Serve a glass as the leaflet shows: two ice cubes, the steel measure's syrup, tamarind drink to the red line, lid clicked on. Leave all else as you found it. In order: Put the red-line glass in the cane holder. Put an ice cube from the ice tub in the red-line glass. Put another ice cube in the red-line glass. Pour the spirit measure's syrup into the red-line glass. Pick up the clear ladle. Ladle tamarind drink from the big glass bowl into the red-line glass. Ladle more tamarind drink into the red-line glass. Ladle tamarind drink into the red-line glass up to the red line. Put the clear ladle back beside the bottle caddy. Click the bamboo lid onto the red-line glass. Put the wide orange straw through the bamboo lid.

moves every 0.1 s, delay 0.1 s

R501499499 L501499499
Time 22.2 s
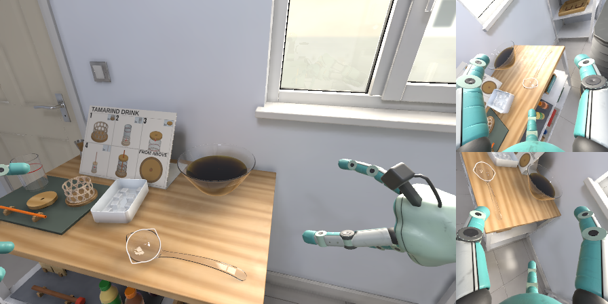C527 R542560318456552573584495554142t500418647i571541647m429541647e629560258 L417555306576543549554502416142t500582647i571459647m429459647e364598264 E515527

R501497499 L501497499
R501492499e500494500 L501492499e500493500
R500485499e500487500 L500484498e500486500
R500476498e500478500 L500476498e500477500
R500469498e500472501 L500469498e499471501
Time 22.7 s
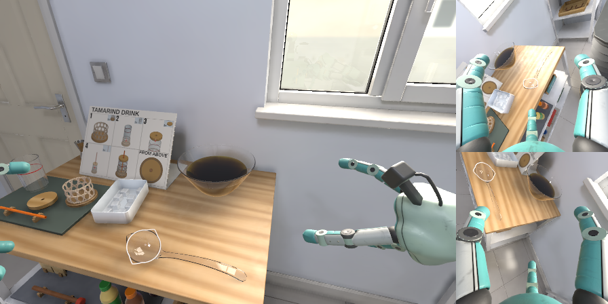C527 R543559318456552573584495554142t500418647i571541647m429541647e629559258 L417554306576543549554501416142t500582647i571459647m429459647e364597264 E515527

R500465498e499468501 L501465499e498466503
R501466499e499469501 L501465499e498467502
R501468499e500471501 L501468499e499469501
R501470499e500473500 L501470499e500471500
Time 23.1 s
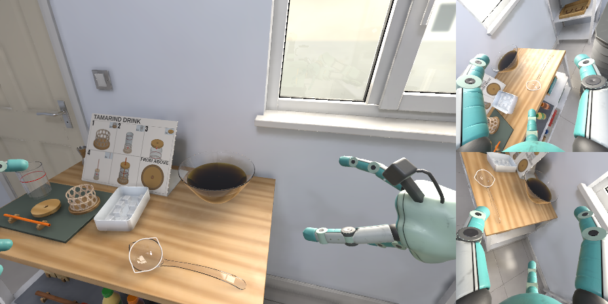C527 R548559319455552573583495556142t500418647i571541647m429541647e635560261 L422555306575543550555502416142t500582647i571459647m429459647e369597264 E515527

R500471498e500473500 L500471498e500472500
R500472498e500474500 L500472498e501474500
R500471498e500473500 L500471498e500473500
R501471499e500473500 L501471499e500473500
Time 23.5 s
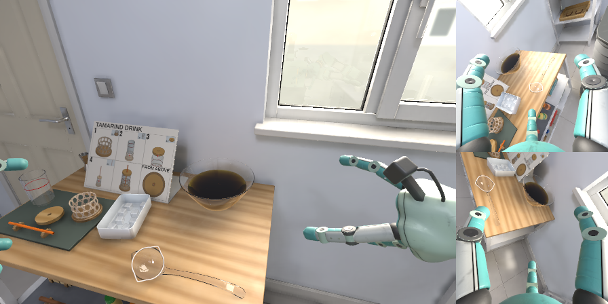C527 R547561318456552573584495554142t500418647i571541647m429541647e634561258 L422556306576544549553501415142t500582647i571459647m429459647e368599265 E515527

R501471499e500473500 L501471499e500472500
R501471499e500473500 L501471499e500472500
R501471499e500473500 L501471498e500472500
R500473498e500474500 L501472498e501474499
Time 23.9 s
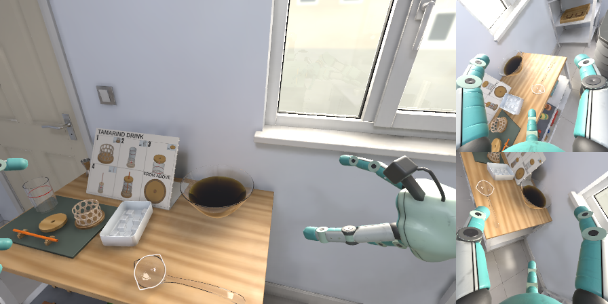C527 R551559317455552573583495555142t500418647i571541647m429541647e638560258 L425555305576543549554502416142t500582647i571459647m429459647e372597263 E515527

R500477498e501477498 L501477498e503478497
R500485498 L500484499
hold
hold
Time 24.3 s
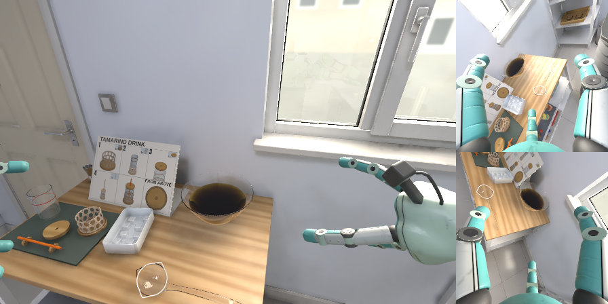C527 R553562317456552573584495555142t500418647i571541647m429541647e640562258 L427557305576543549554502416142t500582647i571459647m429459647e374600263 E515527

R501498499
hold
L501498498
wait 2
B499503498
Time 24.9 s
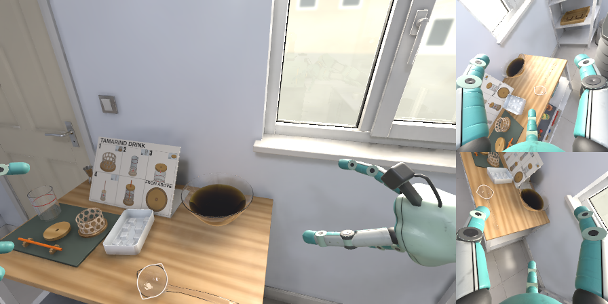C527 R546562318455552573584495555142t500418647i571541647m429541647e633562258 L421557306576543549554501416142t500582647i571459647m429459647e368599264 E515527

B497508495
B494513491
B492518487
B490524484
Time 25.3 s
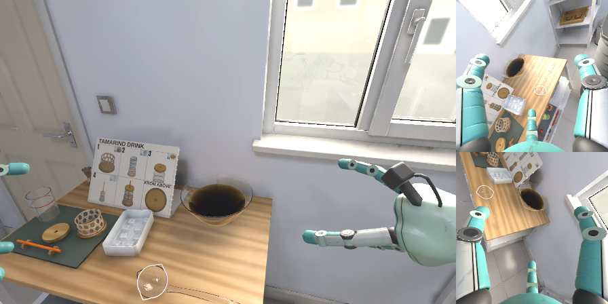C527 R546562318455552573584495554142t500418647i571541647m429541647e631562258 L420557306576544549553502415142t500582647i571459647m429459647e366599264 E515527

B488530480
B486534477
B484539474
B482544471
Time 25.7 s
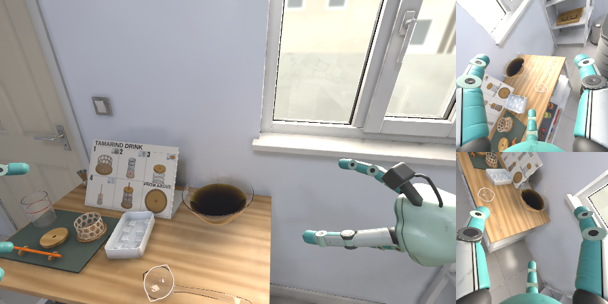C527 R544564319456552574584495554142t500418647i571541647m429541647e630564259 L418559308576544548553502415142t500582647i571459647m429459647e364601266 E515527

B481548467
B480552464
B478556462
B476560460
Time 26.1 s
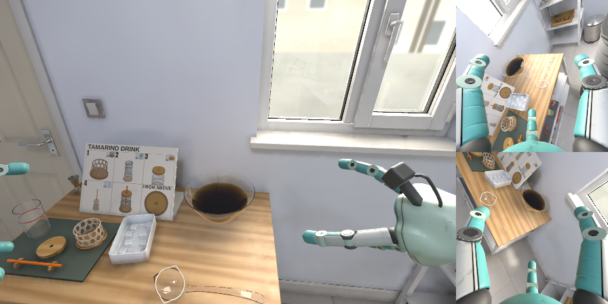C527 R544566319457552574585495553142t500418647i571541647m429541647e630566258 L419561309576544548552502415142t500582647i571459647m429459647e364604268 E515527

B476562458
B475565456
B474568455
B473570453
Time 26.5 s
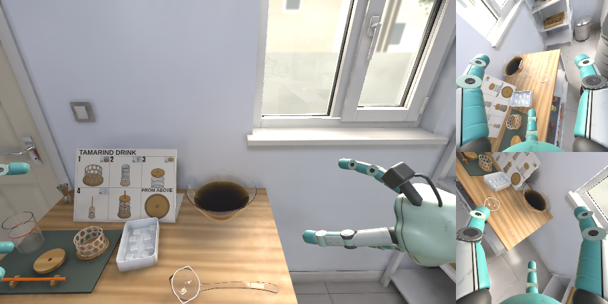C526 R545563318456552574584495554142t500418647i571541647m429541647e632563258 L420558307576543548553502415142t500582647i571459647m429459647e366600266 E515527

B473572452
B472573451
B472574451
B472574451
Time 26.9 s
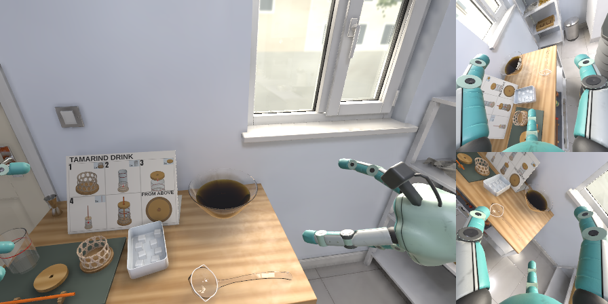C526 R547559318456552573584495554142t500418647i571541647m429541647e633559257 L421554306576544548553502415142t500582647i571459647m429459647e368597265 E515527

B472574451
B472573450
B472572451
B473571452
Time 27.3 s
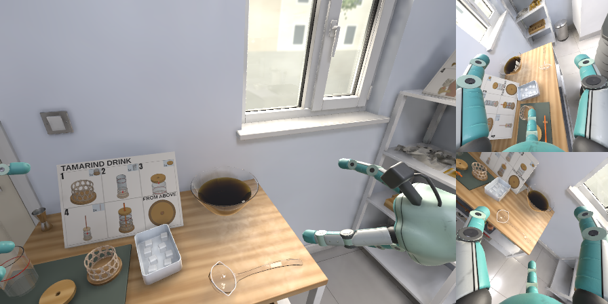C527 R545560314457552574585495553142t500418647i571541647m429541647e631561253 L419556304577543548552502415142t500582647i571459647m429459647e365598263 E515527

B473569454
B474567455
B475565456
B476562458
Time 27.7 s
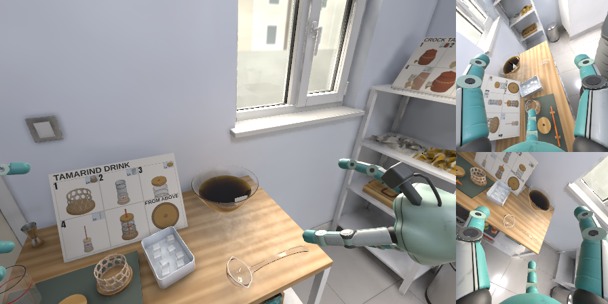C527 R545564317457552574584495553142t500418647i571541647m429541647e631564256 L419559307576543548552501415142t500582647i571459647m429459647e366602266 E515527

B477559460
B478555463
B480551466
B481547469
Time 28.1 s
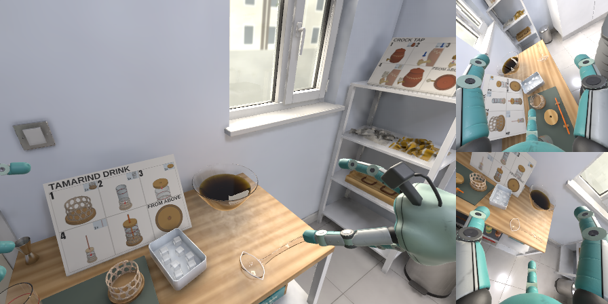C527 R548563316455552573583495555142t500418647i571541647m429541647e636564256 L423559303576543549554501416142t500582647i571459647m429459647e370601261 E515527

B483543471
B485538474
B487533477
B488528481
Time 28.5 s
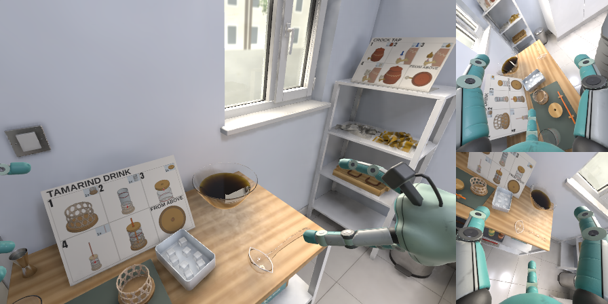C527 R547564318456552573584495554142t500418647i571541647m429541647e635564257 L422559306576543548553501415142t500582647i571459647m429459647e369601265 E515527

B490523485
B493517489
B495512492
B497506495
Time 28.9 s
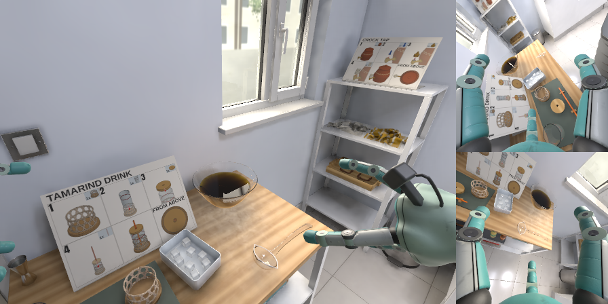C527 R548565318456552573584495554142t500418647i571541647m429541647e635566258 L422561307576543548553501415142t500582647i571459647m429459647e369603266 E515527

hold
hold
hold
hold
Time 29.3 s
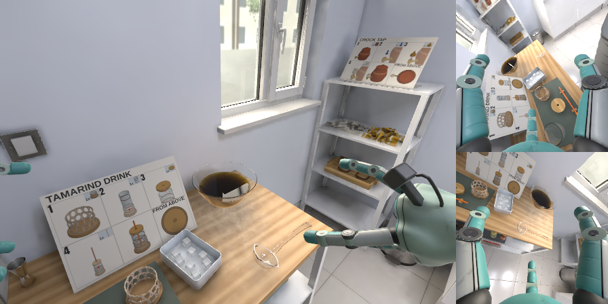C528 R550566318456552573584495554142t500418647i571541647m429541647e637566258 L424561306576544549553502416142t500582647i571459647m429459647e371603264 E515527

hold
E502502
E514519
E536547
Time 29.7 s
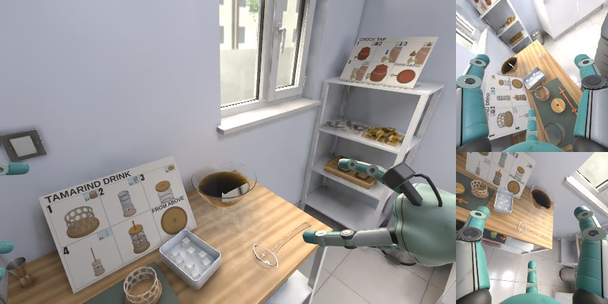C527 R548566319456552573584495554142t500418647i571541647m429541647e634566259 L422561307576543549553501415142t500582647i571459647m429459647e369603265 E515527

E559576
E571592
E565585
E544558
